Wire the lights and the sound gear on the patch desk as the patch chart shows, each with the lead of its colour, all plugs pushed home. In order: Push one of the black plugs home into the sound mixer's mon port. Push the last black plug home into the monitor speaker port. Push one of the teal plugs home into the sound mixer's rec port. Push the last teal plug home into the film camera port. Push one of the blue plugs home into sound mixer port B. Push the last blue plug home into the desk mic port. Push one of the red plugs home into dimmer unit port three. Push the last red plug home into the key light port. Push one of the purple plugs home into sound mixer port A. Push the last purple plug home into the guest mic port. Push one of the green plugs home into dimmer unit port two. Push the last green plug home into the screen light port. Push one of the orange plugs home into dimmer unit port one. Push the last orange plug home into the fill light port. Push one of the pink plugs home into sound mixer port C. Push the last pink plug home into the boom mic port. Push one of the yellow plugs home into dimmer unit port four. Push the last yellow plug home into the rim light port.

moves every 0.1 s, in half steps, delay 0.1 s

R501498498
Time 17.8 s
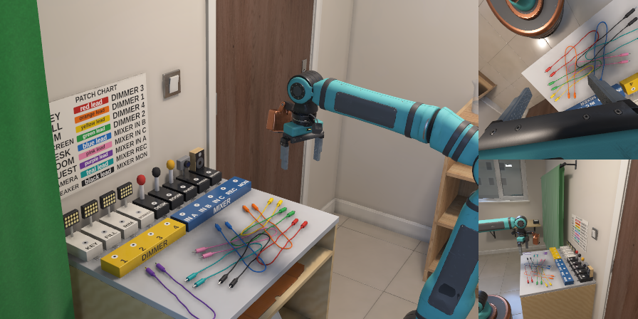C524 R547672630500600500416500446110

R479508492507494504500
R446524480517486511500
R415540469526478519500
R398548465530474523500
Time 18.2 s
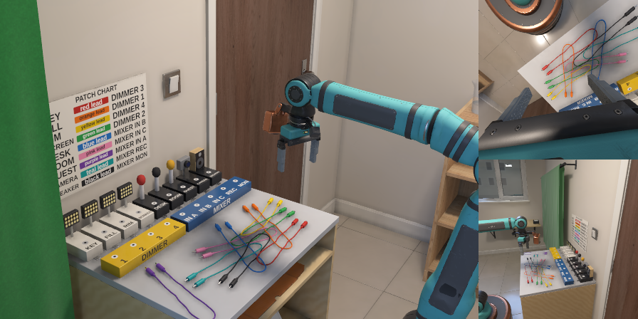C524 R540676628496600507419500442110

R393552463531472528500
R391552463531472528500
R390552463530472530500
R390550463528472531500
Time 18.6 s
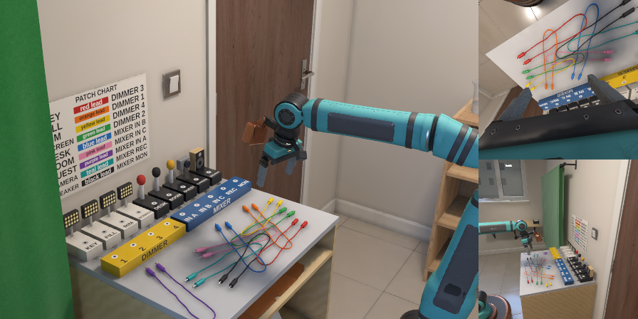C524 R523684623480596522429501430110

R395548465525474531500
R405542467521476529500
R424534472518480524500
R442526479514484520500
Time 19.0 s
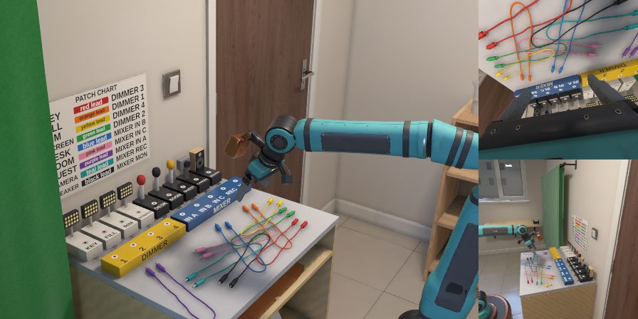C524 R507692618463588530439501421110

R461518484510490515500
R478510490
R490504494
hold
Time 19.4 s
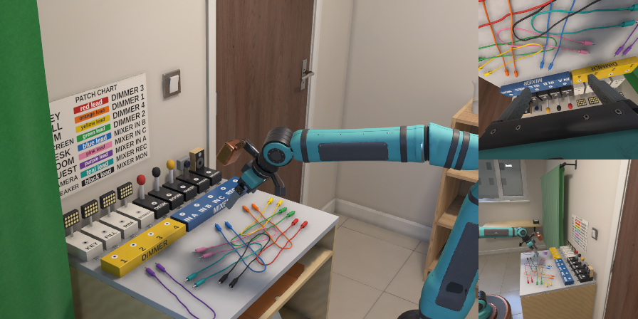C524 R501694616456584532442500419110

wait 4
R503496498
hold
hold
hold
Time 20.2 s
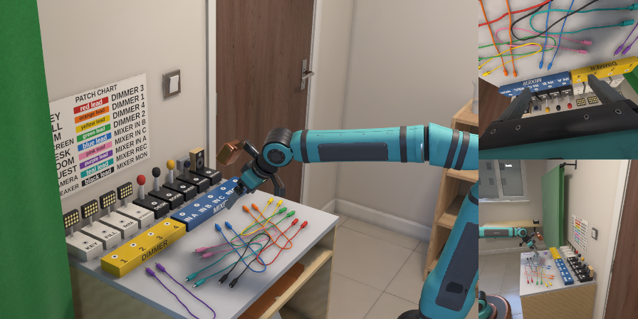C524 R501694616456584531442500419110

hold
E496490
E488464
E476430
E467402
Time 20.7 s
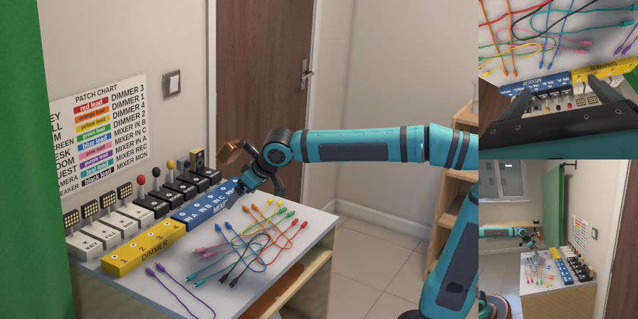C524 R501694616456584531442500419110

E462390
E466400
E476430
hold
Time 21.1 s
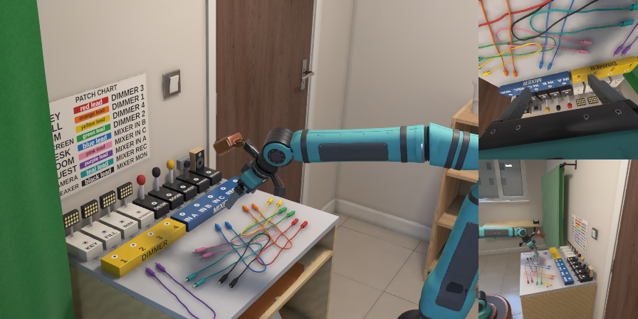C524 R501694616456584531442500419110

hold
hold
hold
hold
hold
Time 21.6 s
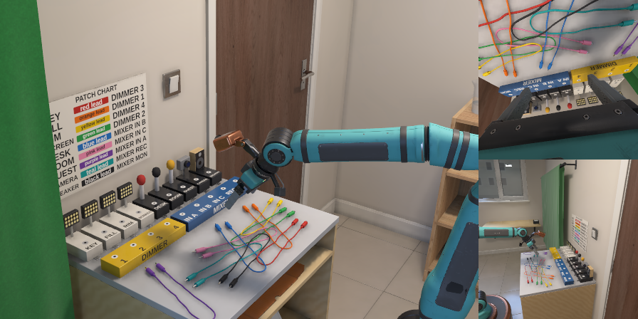C524 R501694616456584531442500419110

hold
E500512
E500538
E500573
E500607
E500633
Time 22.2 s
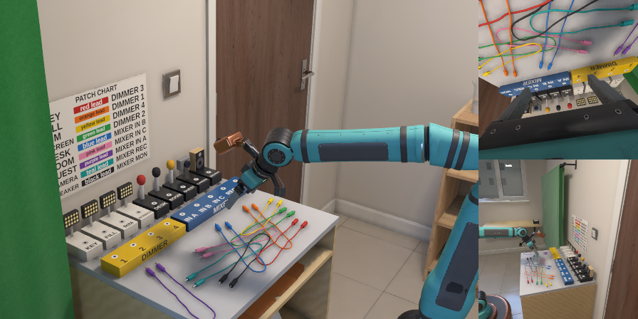C524 R501694616456584531442500419110

E500646
E500644
E500628
E500599
